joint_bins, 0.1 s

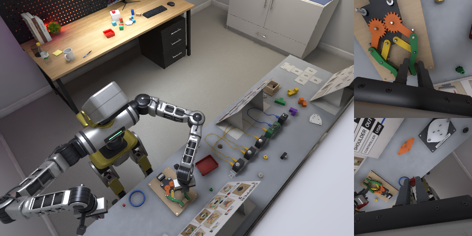R joints 127 60 -102 111 -65 102 84, 371 -259 348, 0 0 -100, -52 -85 0, 12. L joints 79 34 -97 95 80 -78 -148, 450 136 65, 0 0 -100, 50 87 0, 20. Torso joints 436. Base. Camera 815 -183 1303, -48 40 -78, 68 73 -5

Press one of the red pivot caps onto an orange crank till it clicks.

128 128 128 128 128 128 128 0 134 132 132 135 133 121 138 46 128 128 128 128
